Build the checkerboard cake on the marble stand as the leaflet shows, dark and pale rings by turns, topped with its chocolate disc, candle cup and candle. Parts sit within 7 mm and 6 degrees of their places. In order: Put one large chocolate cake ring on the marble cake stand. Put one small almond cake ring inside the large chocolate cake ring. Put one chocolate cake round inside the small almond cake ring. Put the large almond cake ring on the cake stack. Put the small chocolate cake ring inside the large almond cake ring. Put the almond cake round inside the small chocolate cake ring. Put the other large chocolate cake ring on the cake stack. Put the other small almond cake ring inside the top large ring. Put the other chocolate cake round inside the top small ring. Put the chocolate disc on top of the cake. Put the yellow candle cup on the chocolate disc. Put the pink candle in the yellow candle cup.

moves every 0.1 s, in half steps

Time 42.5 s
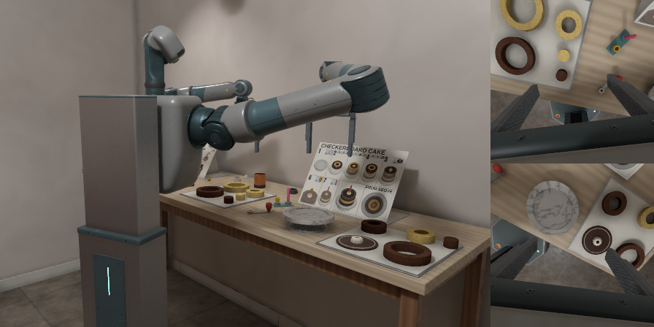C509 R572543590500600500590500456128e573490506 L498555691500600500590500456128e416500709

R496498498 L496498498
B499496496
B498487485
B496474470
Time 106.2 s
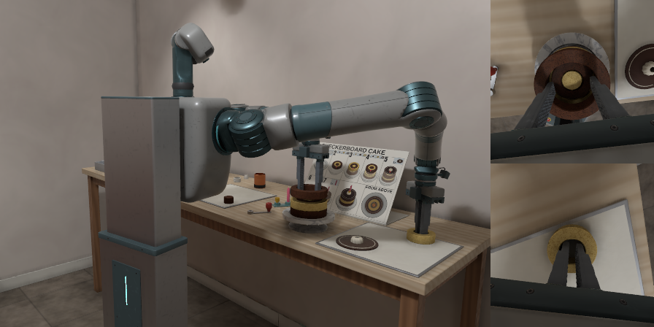C509 R647609573500600500525500403012e608499510 L559581609500600500569500428066e493516663

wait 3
L496496500
hold
hold
L496500500
L496506502
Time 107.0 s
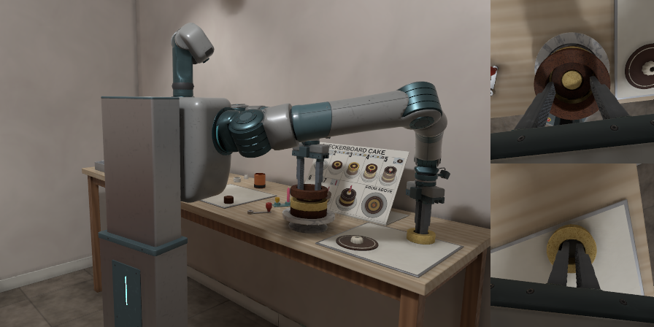C509 R647609573500600500525500403012e608499510 L559581609500600500569500428066e493516663

L496510502
L498512500
L498510500
L498510498
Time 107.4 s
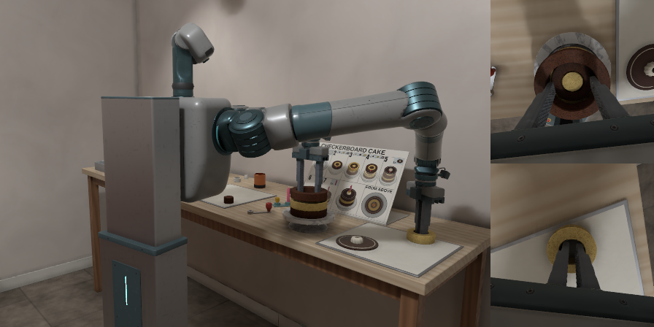C509 R647609573500600500525500403012e608499510 L559583609500600500569500428066e493517663

hold
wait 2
L496498500
hold
hold
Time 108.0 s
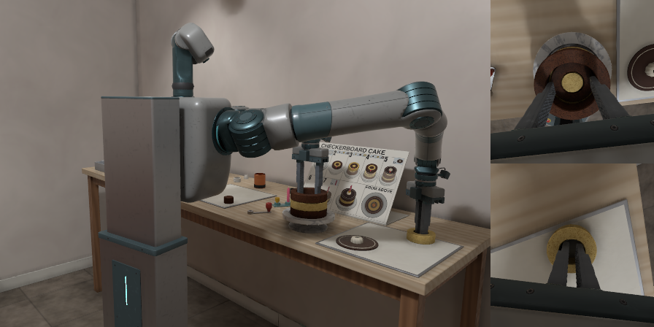C509 R647609573500600500525500403012e608499510 L559584609500600500569500428066e493517663

R498498500500500500509 L498498500498500500490
hold
L498496500500500500497
hold
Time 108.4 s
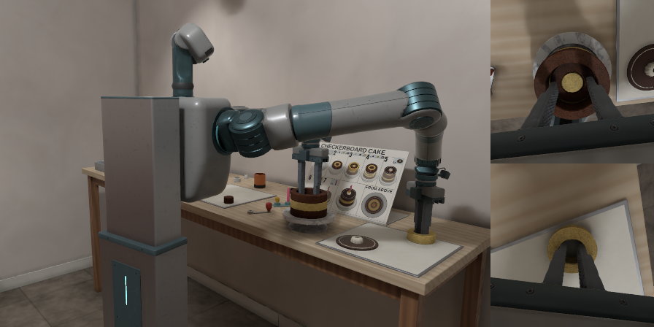C509 R647609573500600500525500403020e608499510 L559584609500600500569500428055e493518664

R496490500 L496490500
R496480498 L496476500500500500500
R496466498 L490458506
R496454498 L480442518
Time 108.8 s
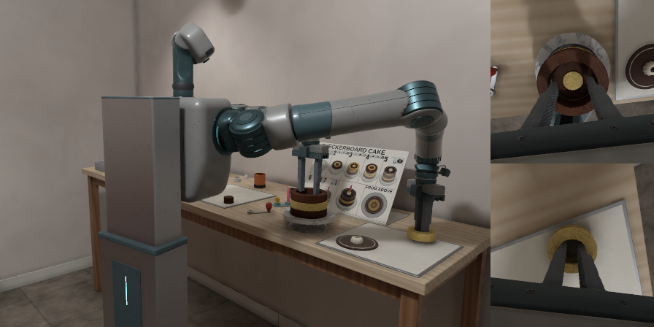C509 R647606573500600500525500403020e607499509 L559580610500600500569500428055e493516664

R490440502 L457444541
R478428508 L433460567
R452424519 L412482590
R421426532 L400496602
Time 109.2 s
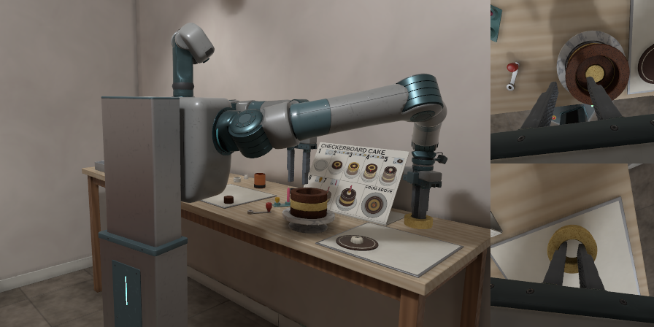C509 R643595575500600500525500403020e606495506 L548574621501600500569500428055e484512674

R395434542e490466496 L396506604
R381442548e492466506 L396512604
R375446551e492462514 L398518604
R373450551e493458526 L400520604
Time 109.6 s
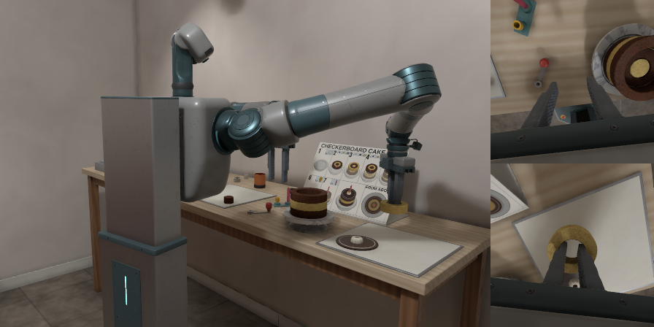C509 R624586583501600500525500403020e604489505 L531576639501600500569499428055e466514689

R371450551e493452536 L398522604
R371450551e491448544 L398522604
R369450553e491448554 L398524604
R371450553e487442560 L398524604
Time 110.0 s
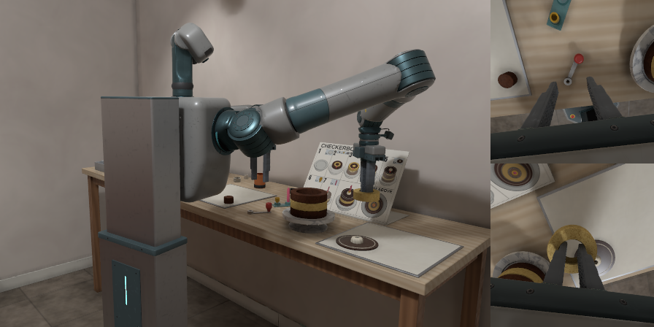C509 R603578592501600500525499403020e602480511 L515580656500600499569499428055e445517700

R369454553 L398524602
R369458553 L400526602
R367464553 L400530602
R365470555 L402538602
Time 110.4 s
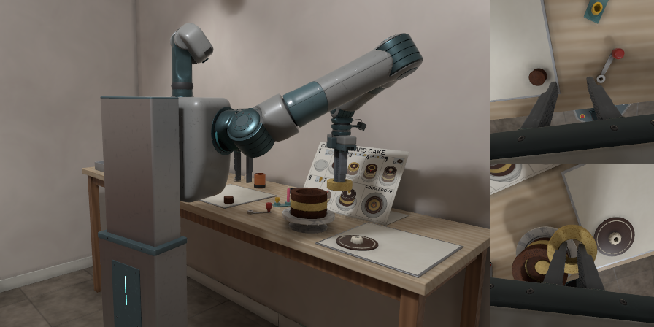C509 R581571600501600500525499403020e599469523 L498585674500600499569499428055e422521706

R369480553 L408548594e380522510
R375492551e480472602 L418562584
R397510542e496502590 L435566563
R431530527e507518572 L461566539
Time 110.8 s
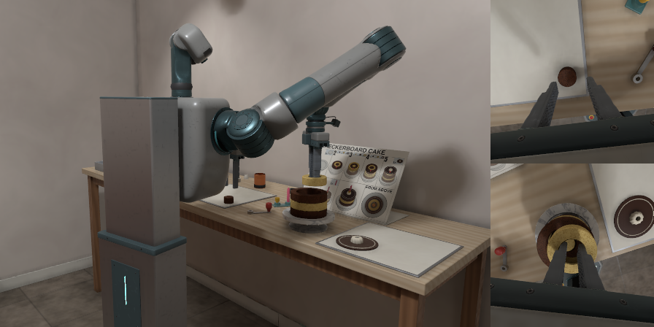C509 R562570608501600499525499403020e594462540 L485595687500600499569499428055e404525707

R464536513 L480554516
R486526504 L494532504
hold
hold
